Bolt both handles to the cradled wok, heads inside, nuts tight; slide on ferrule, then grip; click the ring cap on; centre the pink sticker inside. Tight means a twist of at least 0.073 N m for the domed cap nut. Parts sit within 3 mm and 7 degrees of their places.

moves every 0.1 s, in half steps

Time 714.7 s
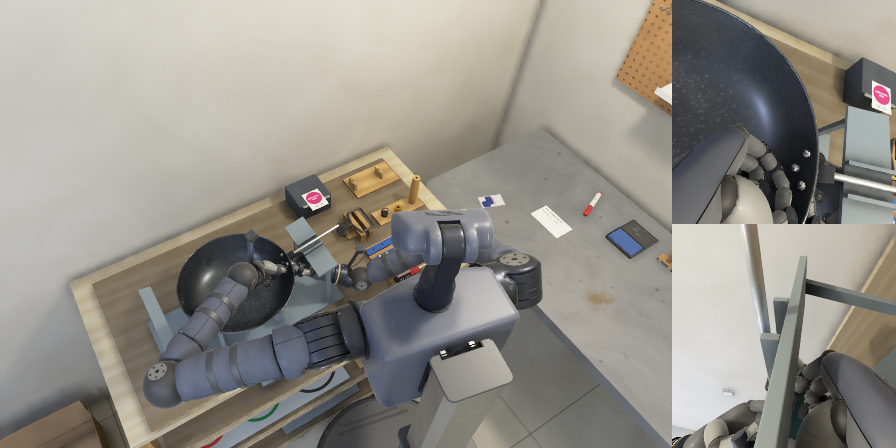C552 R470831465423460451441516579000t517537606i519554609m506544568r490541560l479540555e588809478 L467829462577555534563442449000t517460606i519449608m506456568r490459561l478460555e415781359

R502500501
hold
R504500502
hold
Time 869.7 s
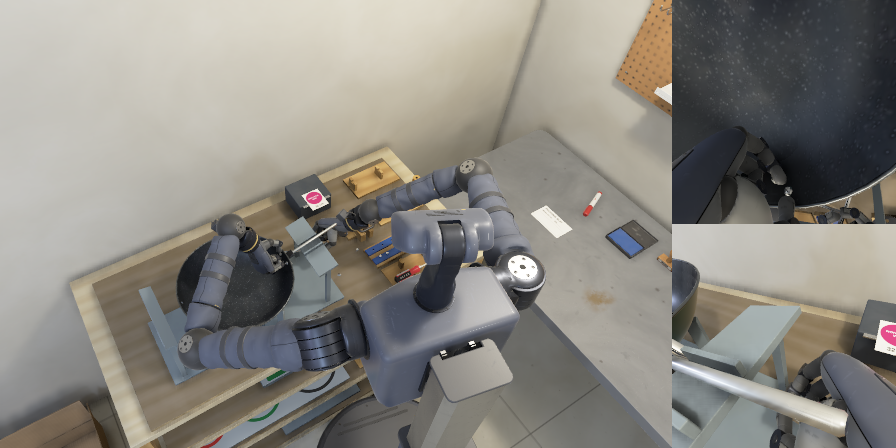C552 R488849493459578452433510573000t518541606i519555607m507545563r489543556l478542551e591766493 L465830474570549552507423563006t517469606i518441608m507455563r490457556l478458551e423802389

R501500498510506507500 Lt500499500i500498500m500501502r500501502l500501501
R501498503515510511500e558590489 Lt500497500m500501505r500502504l500502504
R503498503517512512500
R502498501516512514500 Ll501500502
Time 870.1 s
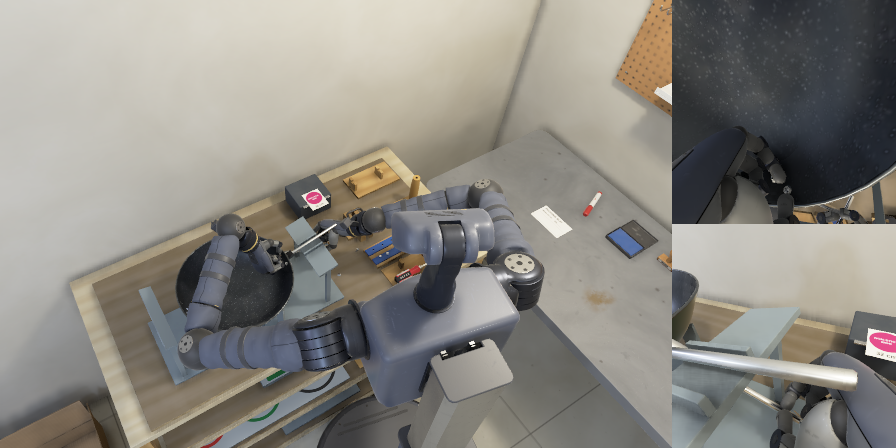C552 R488849494450579463438497578000t518541606i519555607m507545563r489543556l478542551e602784491 L465830474570549552507423563004t517467606i518440608m507456567r490459559l478460554e423803389

R499500502514510513500 Lt501498500r500500501
R500500500515510511500 Lt500499500
R500500500515510511500 Lt500500499
R501500498515510511500 Lt500501500
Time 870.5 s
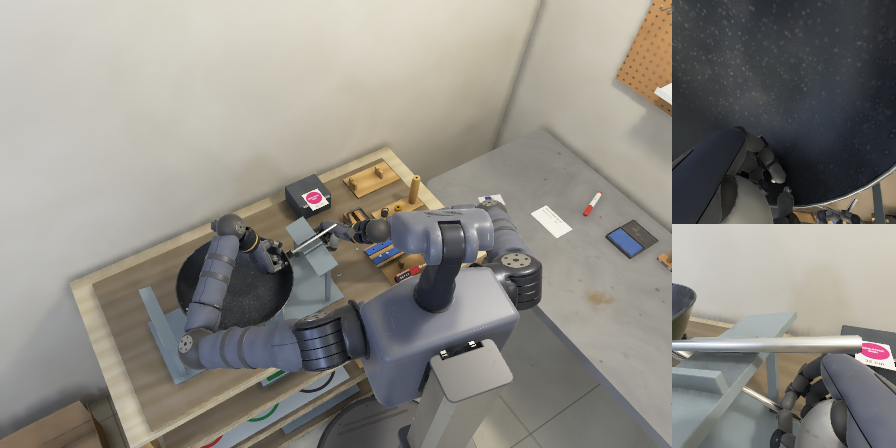C552 R488849494441577476445484582000t518541606i519555607m507545563r489543556l478542551e608798485 L465830474570549552507423563003t517466606i518439608m507456568r490459560l479460554e423803389

R500500500515510511500 Ll500500501
R501500498518512515500
R501500498524516520500e515584439
R501500498531522525500
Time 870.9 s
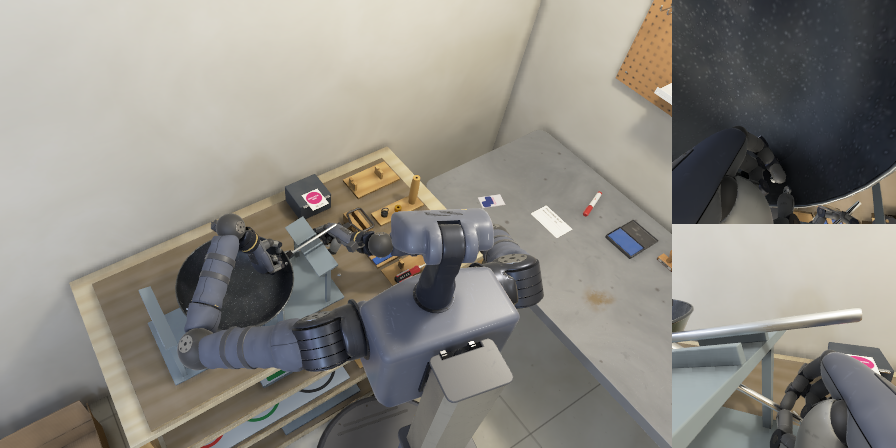C552 R488849495431572494456465583000t518541606i519555607m507545563r489543556l478542551e612813476 L465830474570549552507423563004t518467606i518439608m507456568r490459560l478460555e423803389

R501500498536524527500e502604398
R501502498536524527500 Lm500500502r500500501l500501501
R501502498534524526500
R503504499531522525500e474564398 L502502501
